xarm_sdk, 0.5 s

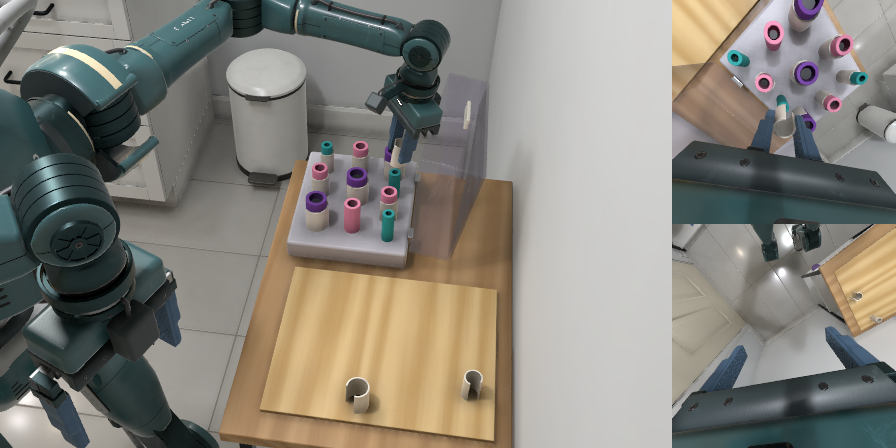R 404 -103 442, 0 0 -100, 0 100 0, 110. L 319 599 152, -12 -5 -99, -84 54 8, 26. Base. Camera 765 -342 1040, -36 59 -72, 86 52 0
right.set_servo_cartesian([404.0, -103.3, 442.5, 180.0, 0.0, 179.9])
right.set_gripper_position(850)
left.set_servo_cartesian([319.0, 599.2, 152.4, 175.6, -6.3, -122.5])
left.set_gripper_position(202)
base.move(0.0, 0.0, 0.0)

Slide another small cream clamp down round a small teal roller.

right.set_servo_cartesian([404.0, -103.4, 442.5, 180.0, 0.0, 179.9])
left.set_servo_cartesian([319.5, 599.0, 148.5, 175.6, -6.2, -122.7])
left.set_gripper_position(126)
base.move(-0.2, 0.1, 0.0)
